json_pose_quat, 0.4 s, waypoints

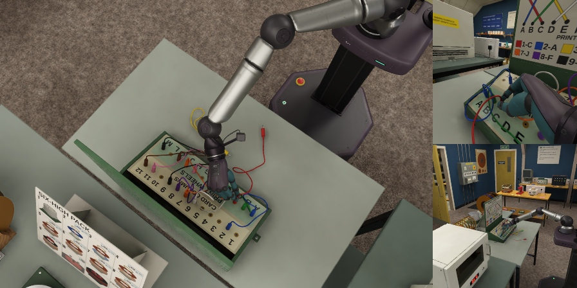R 755 -41 914, 8 66 -75, 87 33 38, 0, tips 17 38 125, 16 55 126, 6 45 65, -10 42 58, -22 41 52. Base. Camera 993 70 2192, -25 -20 -95, -60 80 -1
{"arm": {"position": [0.755, -0.041, 0.914], "rotation": [0.145, -0.482, -0.802, -0.322], "gripper": 0.000, "thumb": [0.017, 0.038, 0.125], "index": [0.016, 0.055, 0.126], "middle": [0.006, 0.045, 0.065], "ring": [-0.010, 0.042, 0.058], "little": [-0.022, 0.041, 0.052]}, "base": [0.000, 0.000, 0.000]}

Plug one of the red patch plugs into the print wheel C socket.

{"arm": {"position": [0.753, -0.040, 0.915], "rotation": [0.147, -0.483, -0.802, -0.318], "gripper": 0.008, "thumb": [0.015, 0.030, 0.124], "index": [0.015, 0.064, 0.125], "middle": [0.006, 0.044, 0.073], "ring": [-0.010, 0.042, 0.063], "little": [-0.021, 0.039, 0.059]}}
